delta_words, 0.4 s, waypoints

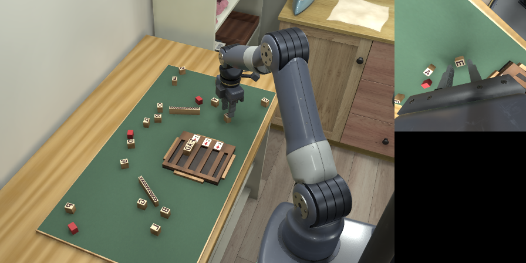R 114 1016 1150, 0 100 0, 44 0 -90, 35. Base. Camera 1079, 0 70 72, 100 -1 0

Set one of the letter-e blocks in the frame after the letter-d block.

R left 3 down 24 near 2 ccw 1 B500500500
